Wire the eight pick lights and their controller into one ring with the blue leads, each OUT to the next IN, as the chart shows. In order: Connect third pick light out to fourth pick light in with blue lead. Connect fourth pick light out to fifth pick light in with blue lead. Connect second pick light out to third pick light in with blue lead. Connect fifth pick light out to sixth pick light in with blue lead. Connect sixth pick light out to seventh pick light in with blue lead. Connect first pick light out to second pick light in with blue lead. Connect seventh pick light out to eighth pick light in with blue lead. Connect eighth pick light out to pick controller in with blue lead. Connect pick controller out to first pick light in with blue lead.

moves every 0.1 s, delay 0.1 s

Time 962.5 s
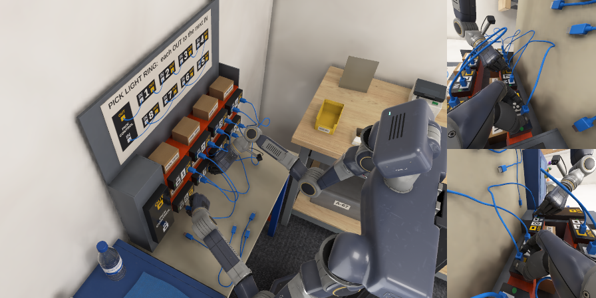C549 R493792480435571529461502408001t518537623i516562626m506545562r490543556l478542551e592770445 L472792429438571533453500412004t516466624i516441624m507454563r490457555l478458551e532766327

hold
hold
hold
L501499498
hold
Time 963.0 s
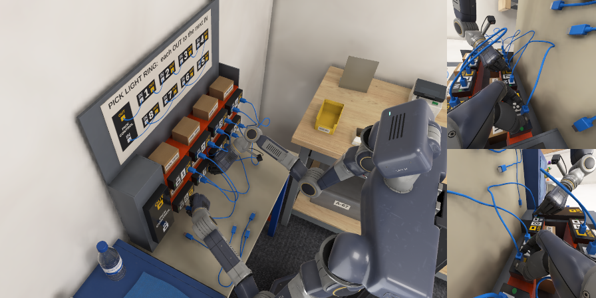C549 R493792479435570529461502408001t518537623i515562625m506545562r490543556l478542551e592770444 L472792429438571533453500412004t516466624i516441624m507454563r490457555l478458551e532766326

hold
hold
R505500496t505531484i507468484
R508500495 Lt500488496
R508500495
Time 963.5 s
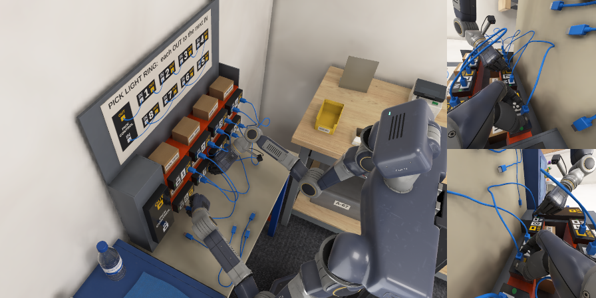C549 R493792479435570530461502408001t518538623i515562625m506545562r490543556l478542551e592770444 L472792428438571533453500412004t516466624i516441624m507454563r490457555l478458551e532766326

hold
hold
hold
hold
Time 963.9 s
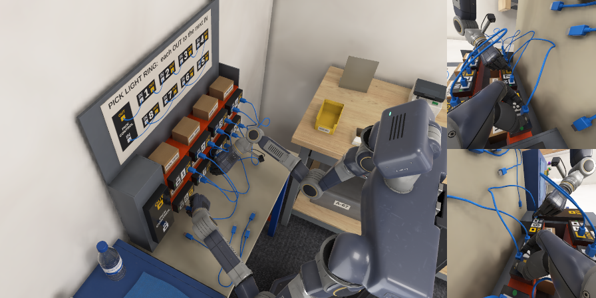C549 R494792478435570529461502408001t519538623i515562625m506545562r490543556l478542551e593771444 L473792428438571533453500412004t514466623i516441625m507454563r490457555l478458551e532766326

hold
hold
hold
hold
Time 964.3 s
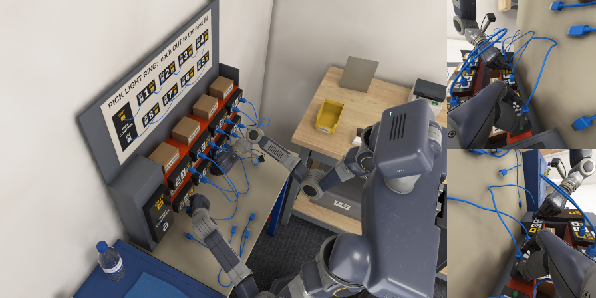C549 R495792478435571529461502408000t520538623i515562625m506545562r490543556l478542551e593771444 L472792428438571533453500412004t514466623i516441625m507454563r490457555l478458551e532766326

R501499500501503501500
R501499499503506502500 Lt502488496
R502499499504509503500
R502499499505512503500
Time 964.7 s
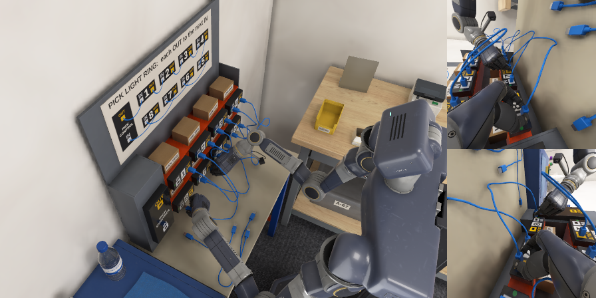C549 R495792478436569535456504410000t520538623i515562625m506545562r490543556l478542551e595772442 L472792428438571533453500412004t515466623i516441625m507454563r490457555l478458551e532766326

R503499500506513504500
R503499499505512504500
R502499499504509503500
R501499498503506502500
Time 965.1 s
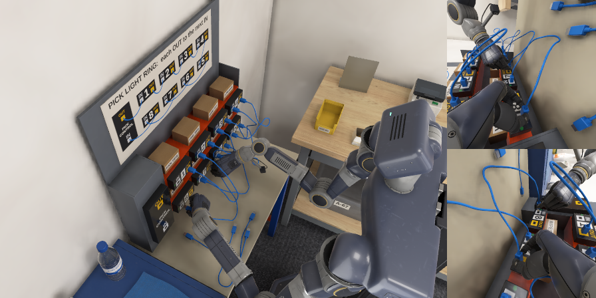C549 R496792478440562551440507420000t522538623i515561625m506545562r490543556l478542551e601776436 L473792428438571533453500412004t515466623i516441625m507454563r490457555l478458551e532766326

hold
hold
R501499500t499529485
hold
hold
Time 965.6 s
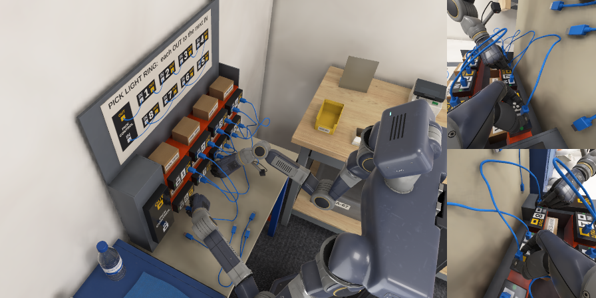C549 R496792478441561554437508423000t522538623i515561625m506545562r490543556l478542551e603776435 L472792428438571533453500412004t515466623i516441625m507454563r490457555l478458551e532766326

R501499500501497499500
R501499500502493498500
R502499500502489496500
R502499500503486495500
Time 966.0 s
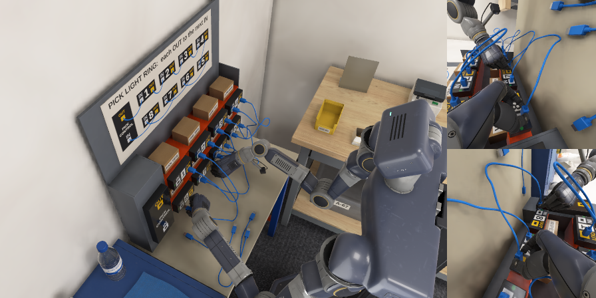C549 R496792478439561551443511419000t522538623i515561625m506545562r490543556l478542551e602776436 L473792428438571533453500412004t515466623i516441625m507454563r490457555l478458551e532766326

R502499501503485494500
R501498500503486494500
R501498500503489495500t498529485
R502499500502492497500
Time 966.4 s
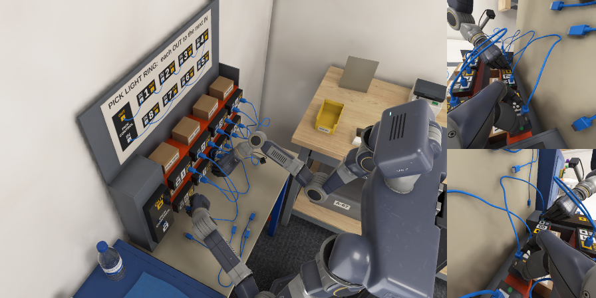C549 R496792478435564540463519409000t522538623i515561625m506545562r490543556l478542551e597773441 L472792428438571533453500412004t515466623i516441625m507454563r490457555l478458551e532766326

hold
hold
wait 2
R500499500
hold
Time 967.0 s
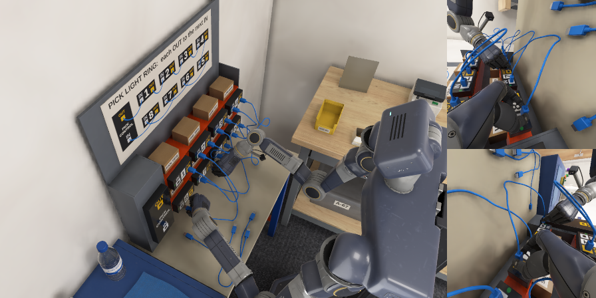C549 R496792478434565538468521408000t522538623i515562625m506545562r490543556l478542551e595772443 L473792428438571533453500412004t515466623i516441625m507454563r490457555l478458551e532766326

R500499499t497529485i506467484
hold
hold
Lt503487496
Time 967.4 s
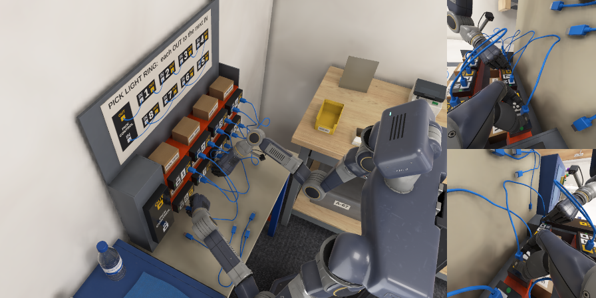C549 R496791478434565538468521408000t521538623i516562626m506545562r490543556l478542551e595772443 L473792428438571533453500412004t515466623i516441625m507454563r490457555l478458551e532766326

hold
hold
hold
R501499500498499500500
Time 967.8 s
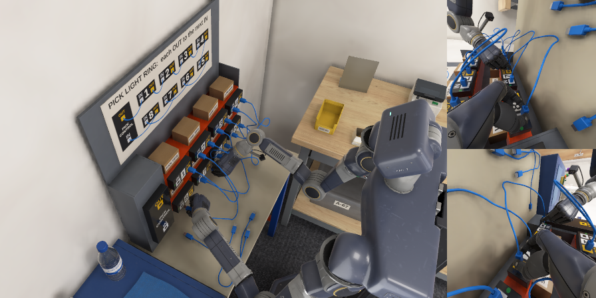C549 R496791478434565538468521408000t520539623i516562626m506545562r490543556l478542551e595772443 L473792428438571533453500412004t516466624i516441625m507454563r490457555l478458551e532766326

R502499500495498500500
R502500501492497500500
R502500501490497500500
R502499501491497500500
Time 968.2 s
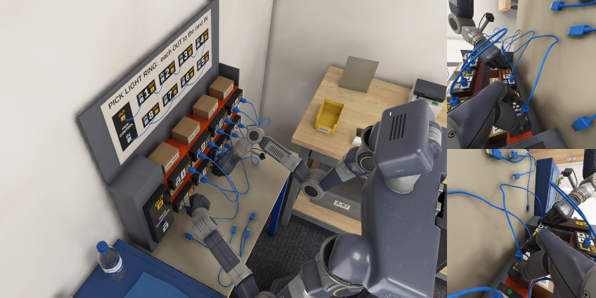C549 R496792478433567531470514406000t519539623i516562626m506545562r490543556l478542551e594771444 L473792428438571533453500412004t516466624i516441625m507454563r490457555l478458551e532766326

R501500500494497500500
R499499501499498500500
R497499502502498499500
R496500502504496499500
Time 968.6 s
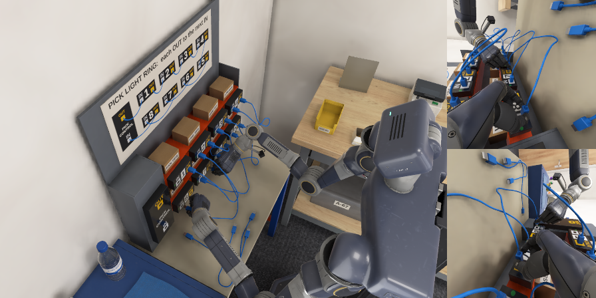C549 R496792478432569523474506404000t519539623i516562626m506545562r490543556l478542551e592770446 L473792428438571533453500412004t516466624i516441625m507454563r490457555l478458551e532766326

R495500503505494498500
R494498504505495498500
R493497505505496499500
R491497507
